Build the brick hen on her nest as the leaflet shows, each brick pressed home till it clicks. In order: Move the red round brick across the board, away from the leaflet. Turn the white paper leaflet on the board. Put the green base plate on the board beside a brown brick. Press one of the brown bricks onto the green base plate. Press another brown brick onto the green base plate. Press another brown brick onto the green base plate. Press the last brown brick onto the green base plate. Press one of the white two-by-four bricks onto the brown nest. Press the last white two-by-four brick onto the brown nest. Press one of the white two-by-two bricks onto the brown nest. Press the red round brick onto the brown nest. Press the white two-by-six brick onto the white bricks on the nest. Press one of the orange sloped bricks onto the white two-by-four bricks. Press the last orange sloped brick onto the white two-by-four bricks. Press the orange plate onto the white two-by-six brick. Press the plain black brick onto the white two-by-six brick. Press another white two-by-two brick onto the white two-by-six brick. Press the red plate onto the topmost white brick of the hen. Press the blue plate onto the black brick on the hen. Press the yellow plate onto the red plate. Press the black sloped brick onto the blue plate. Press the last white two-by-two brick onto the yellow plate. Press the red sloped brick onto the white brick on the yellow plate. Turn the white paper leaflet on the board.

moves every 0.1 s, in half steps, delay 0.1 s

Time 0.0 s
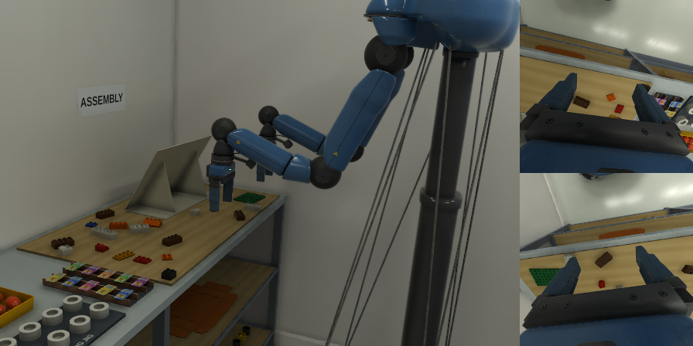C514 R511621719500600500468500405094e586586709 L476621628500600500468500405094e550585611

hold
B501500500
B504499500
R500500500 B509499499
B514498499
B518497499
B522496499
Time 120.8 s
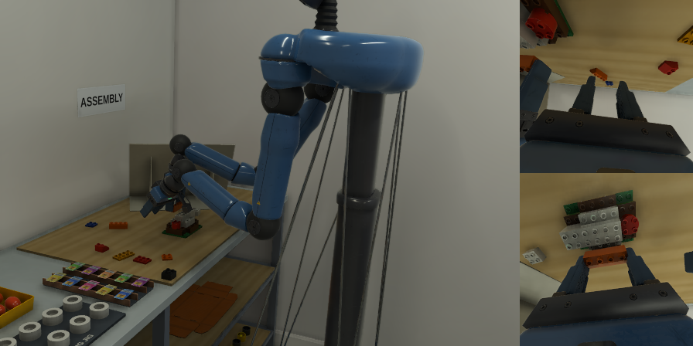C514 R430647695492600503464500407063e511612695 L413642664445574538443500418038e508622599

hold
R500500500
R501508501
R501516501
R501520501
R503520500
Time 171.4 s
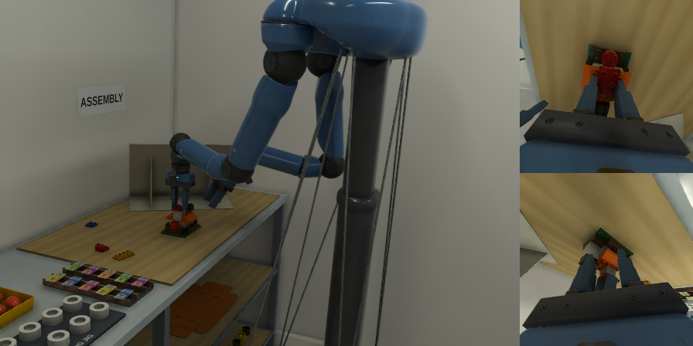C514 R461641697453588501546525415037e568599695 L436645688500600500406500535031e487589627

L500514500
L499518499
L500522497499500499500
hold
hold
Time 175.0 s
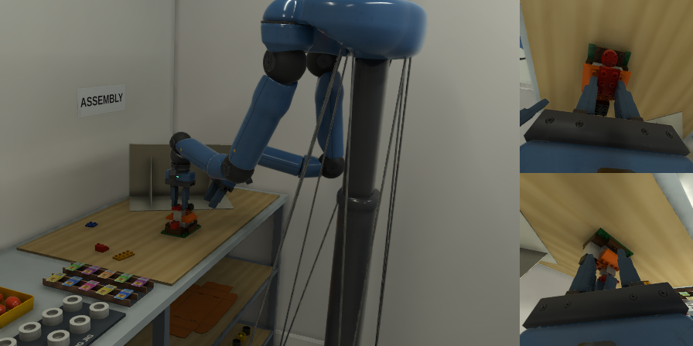C514 R461642697453588501546525415037e568599695 L436644688500600500406500535031e487589627

L501504501
L500504500
L500504500
L500508500
L500512497
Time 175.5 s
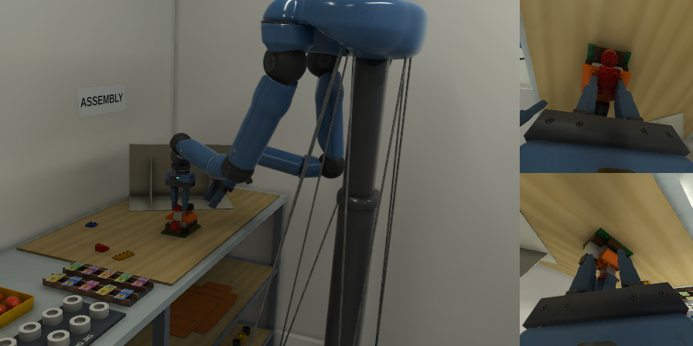C514 R461641697453588501546525415037e568599695 L436645689500600500406500535031e487589627

L500516497499500499500
L500518497
hold
L500514497
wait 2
L501508499
L501500499500500500510
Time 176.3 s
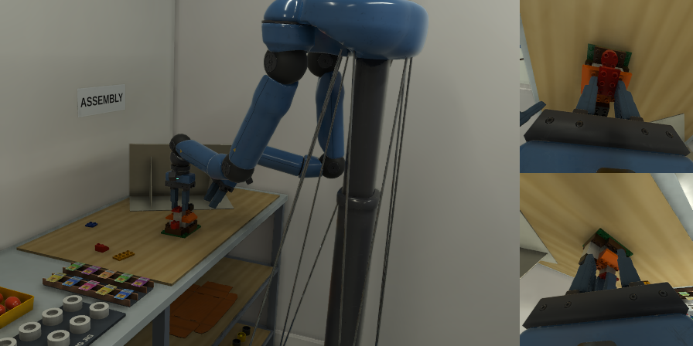C514 R462641697453588501546525415037e568599695 L436646689500600500406500535031e487589628

L500500500500500500507
L500500500
hold
hold
hold
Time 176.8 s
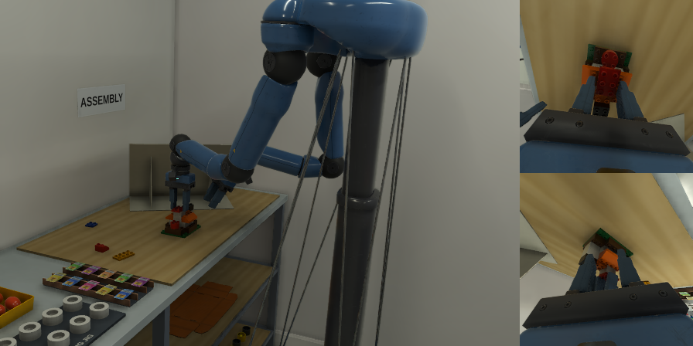C514 R461641697453588501546525415037e568599695 L436646688500600500406500535038e487589627

R500498500 L500496500
R500486500 L500484500
R499470499 L497470500500500500508
R499442499 L490444501501504501500
R499418499501498499500 L480424502501512504500
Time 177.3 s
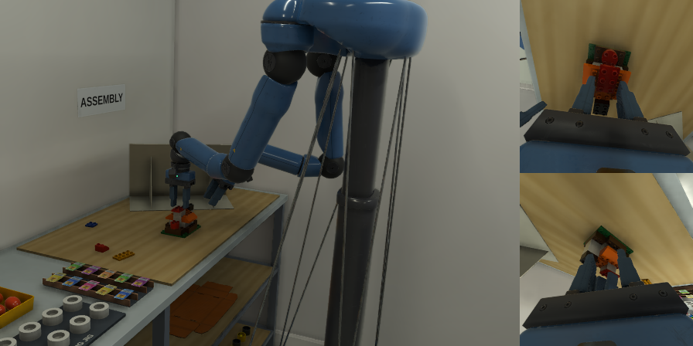C514 R461637697453589501546525415037e567599695 L436641688500600500406500535038e487588628

R500406500 L459420502501522507500
R500406500 L440424502501530510500
R497418500500500497500 L425434503501538513500
R497432500 L416444505501544516500
R497454500 L410452505499546517500
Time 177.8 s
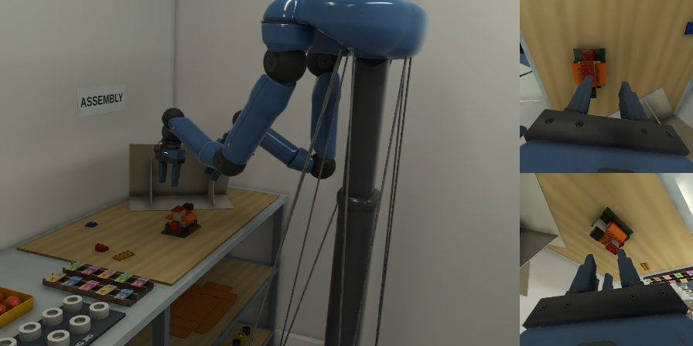C514 R461612697454589501547525416037e556600695 L420620689491600502420491559046e478582633

R499472499 L409458503498546518500
L408462505496548520500
L405464505495550521500
R501500501 L403468506493550522500
L403472506492548524500
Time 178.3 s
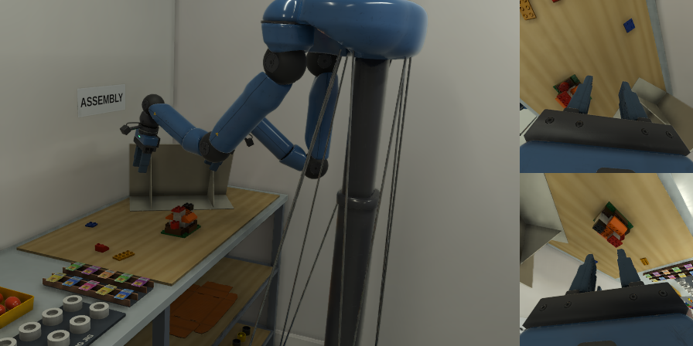C514 R461607697455589501547525416037e553600695 L394609690475597506457483589046e466573636

L402474504490548522500
L402476504489548523500
L402478504487548525500
L406484506486546523500
L419490505486538520500
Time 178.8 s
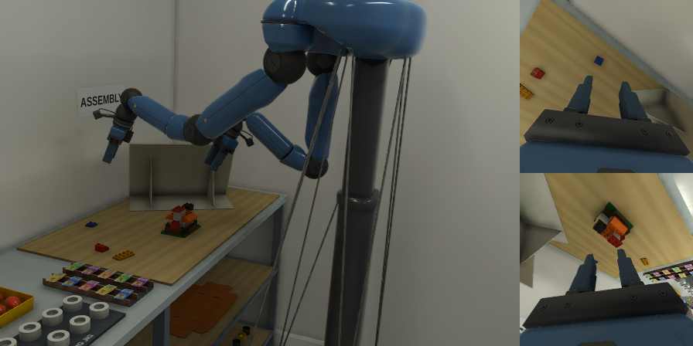C514 R461607697455589501547525416037e553600695 L367603691459591511505490599046e454559639

L436496506489530518500
L457504503492520512500
L480510502497510505500
L496508501500504503500
L500502500
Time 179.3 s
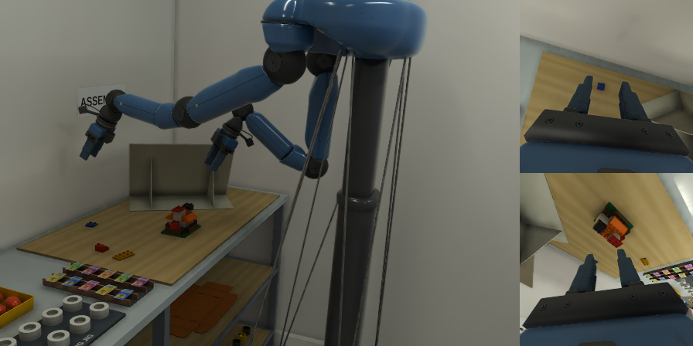C514 R461607697455589501547525416037e553600695 L354603692452587513526500597046e449551639

hold
hold
hold
R500504500 L500506500
R500514500e500516500 L500514500e500514500
R501526499e497530500 L500524500e500528500
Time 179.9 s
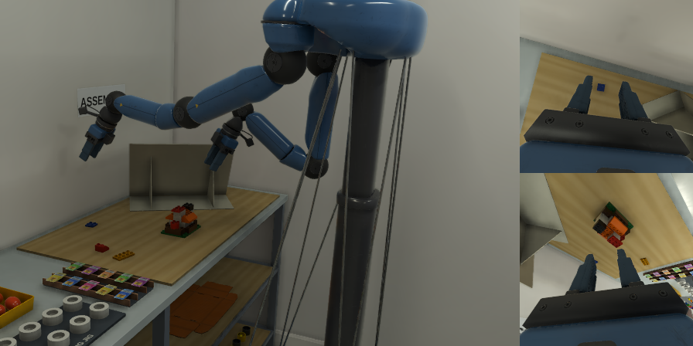C514 R461608697455589501547525416037e554601695 L354604692452587513526500597046e449553639

R501534499e497540500 L503536500e500538500
R499542499e500540500 L500542500e500540500
R500550500e506542500 L500552500e500540500
R500548500e506540500 L500548500e500540500
R500542500e503540500 L500540500e500538500
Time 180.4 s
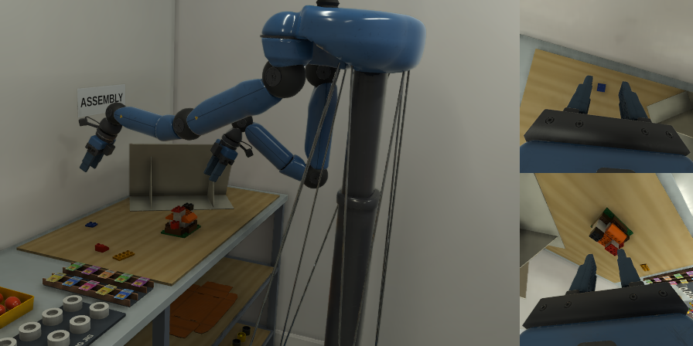C514 R461620697455589501547525416037e554612695 L354616692452587513526500597046e449564639

R500540500e500540500 L500538500e500538500
R500540500e500540500 L501540499e500540500
R500538500e500540500 L500536500e500540500
R501538499e500540500 L500538500e500538500
R503538500e500540500 L500538500e500538500
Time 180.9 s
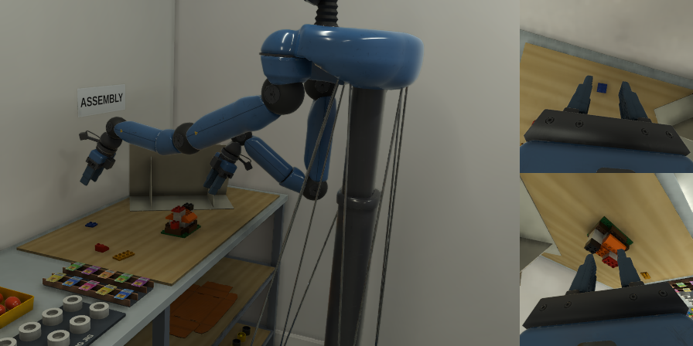C514 R461632697455589501547525416037e555623695 L354629692452587513526500597046e449575639

R501538501e500540500 L500538500e500540500
R500538500e497540500 L501536501e500540500
R500538500e497540500 L503538500e500540500
R500538500e500540500 L501540499e500540500
R500538500e500540500 L500540500e500538500
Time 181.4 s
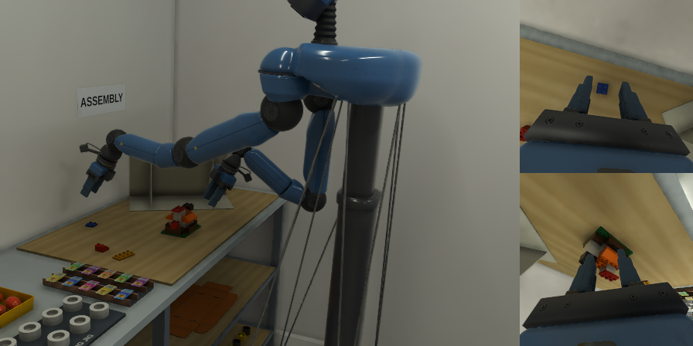C514 R461642697455589501547525416037e555634695 L354638692452587513526500597046e449586639

R501538499e500540500 L500538500e500538500
R501538499e500540500 L500536500e500538500
R500538500e497540500 L500536500e500538500
R500538500e497540500 L500538500e500540500
R500538500e497540500 L500538500e500540500
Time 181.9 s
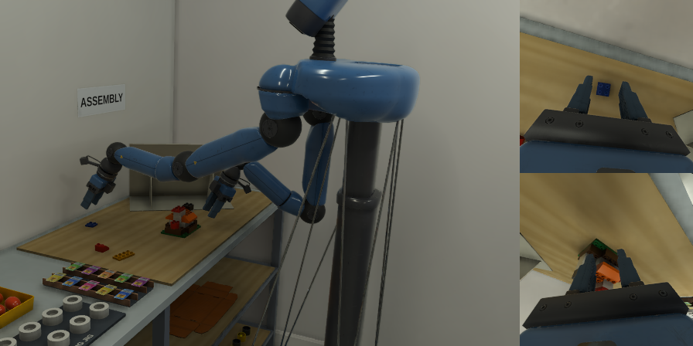C514 R461653697455589501547525416037e554645695 L354649692452587513526500597046e449597640

R500532500e494540500 L500532500e500540500
R500522500e492536500 L500522500e500536500
R500512500e494520500 L501512499e500522500
hold
hold
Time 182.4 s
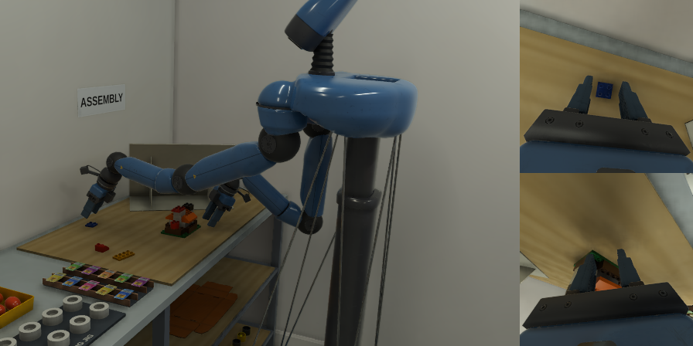C514 R461659697455589501547525416037e553652695 L354656692452587513526500597046e449604639

hold
L500502500
hold
L500510500
L501526501
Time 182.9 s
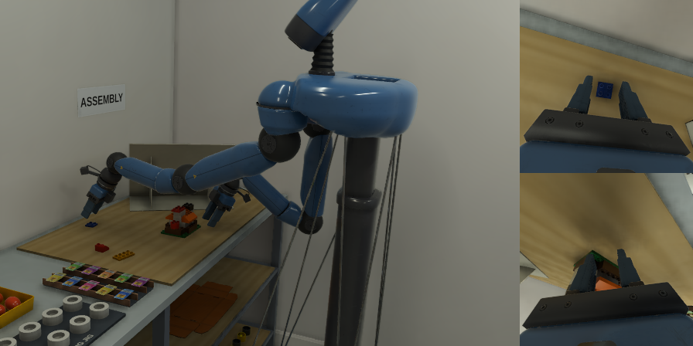C514 R461660697455589501547525416037e553652695 L354656692452586513526500597046e449604639

L501536501
L501534501
L500524500
L500514500
L500506500
